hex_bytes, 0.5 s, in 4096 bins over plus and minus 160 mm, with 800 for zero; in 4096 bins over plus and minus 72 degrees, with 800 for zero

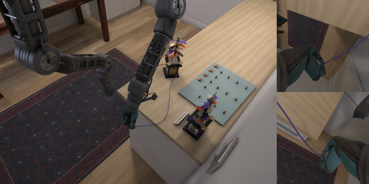R -187 815 646, -40 89 23, 53 43 -73, 0, tips 18 38 106, 19 50 107, 7 45 63, -11 43 55. L -30 759 367, -3 55 -84, 42 -75 -51, 0, tips 17 -39 105, 20 -48 106, 7 -45 63, -10 -43 56. Base. Camera 1612, 1 79 62, 100 -1 0

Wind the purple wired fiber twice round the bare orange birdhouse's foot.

7D3690A7F70B85C69EFFF8008008008008008008008008008008008005115566298A97049FFFFF800800800800800800800800800800800800800800800
